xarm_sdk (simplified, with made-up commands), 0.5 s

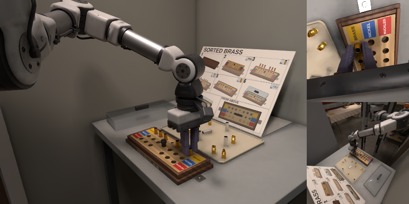R 591 -157 45, 0 0 -100, -91 42 0, 19. Base. Camera 73 -390 374, 79 52 -32, 53 -84 -6
arm.set_servo_cartesian([591.5, -156.9, 45.2, -179.9, 0.1, -115.0])
arm.set_gripper_position(148)
base.move(0.0, 0.0, 0.0)

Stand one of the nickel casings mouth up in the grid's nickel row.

arm.set_servo_cartesian([605.5, -155.7, 71.9, -179.7, 3.1, -123.3])
base.move(-0.1, 0.1, 0.0)
